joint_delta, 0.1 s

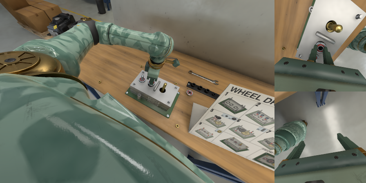R joints 170 38 108 132 29 10 -110, 120 -527 130, 0 -1 -100, 1 -100 1, 110. L joints 79 46 -83 120 113 -111 43, 393 177 127, 1 0 -100, -92 -39 -1, 20. Torso joints 369. Base. Head 40 60. Camera 106 43 539, 38 32 -87, 64 -77 0

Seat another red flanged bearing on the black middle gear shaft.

R497499503500501500502500 L488500499494485507491500 B500500500
